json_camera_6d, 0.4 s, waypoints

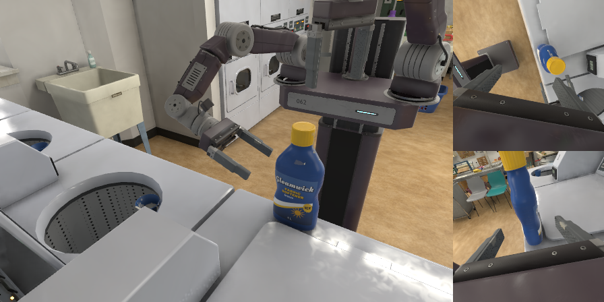R 76 27 710, 79 55 -27, -55 44 -70, 110. L 226 -155 589, 4 86 50, -91 24 -34, 110. Camera 512, -4 -86 -51
{"right": {"position": [0.076, 0.027, 0.710], "rotation": [0.267, -0.706, -0.656, -0.553, 0.445, -0.705], "gripper": 0.110}, "left": {"position": [0.226, -0.155, 0.589], "rotation": [0.412, 0.442, -0.797, -0.910, 0.243, -0.336], "gripper": 0.110}}

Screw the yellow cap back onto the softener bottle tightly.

{"done": true}
